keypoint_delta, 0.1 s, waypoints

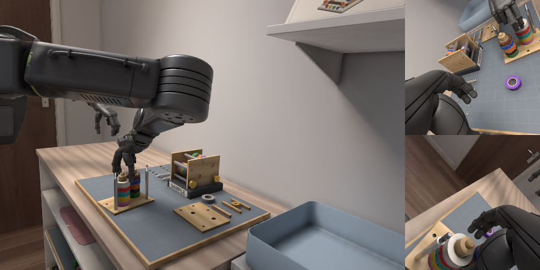R -215 287 754, 0 100 0, -75 0 66, 53, tips 13 6 105, 20 72 105, 5 72 105, -8 34 54, -18 33 49. L -358 211 1010, 0 100 0, -96 0 27, 53, tips 12 -6 104, 20 -72 105, 6 -72 105, -8 -34 56, -18 -33 50. Base. Camera 401, 1 20 98, 100 -6 0

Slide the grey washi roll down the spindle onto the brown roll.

R572434518473501484503499509t500500500i500500500m500500500r500500502l499500500 L500500501504500496495500500t500500500i500500500m500500500r500500499l500500500 B500500500
